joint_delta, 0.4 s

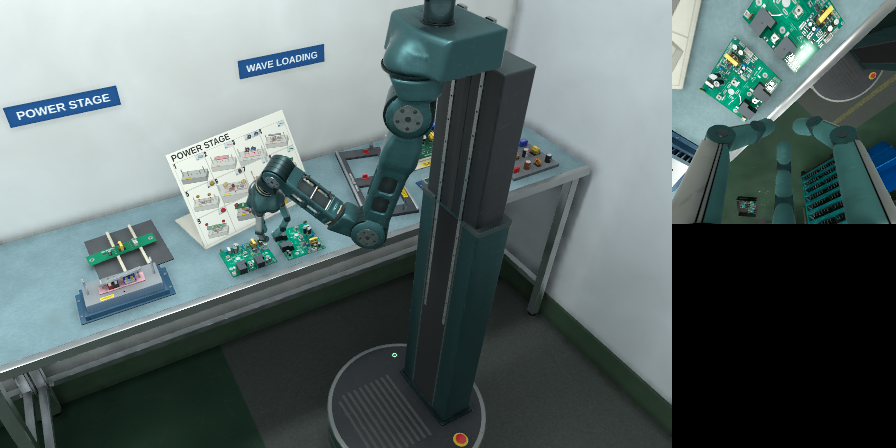R joints 39 7 122 -23 -95 -151, 331 -258 148, 0 0 -100, -22 97 0, 26, tips 0 -22 152, 18 11 152, -18 10 152. Torso joints 741. Base. Camera 745 899 1145, -37 -69 -62, -88 48 -1

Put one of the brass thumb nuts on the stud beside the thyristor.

R504497506503500498499i500500500m500500500 B414500499
